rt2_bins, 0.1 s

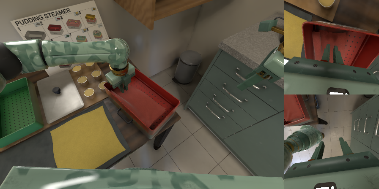R 404 -316 1040, 11 13 -99, 70 -71 -1, 50. L 481 99 871, -1 0 -100, 69 -72 -1, 12. Base. Head 2 57. Camera 140 2 1351, 55 2 -84, 4 -100 0

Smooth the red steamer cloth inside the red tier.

0 128 128 128 128 128 128 140 128 128 125 128 128 128 227 128 128 128 128 128
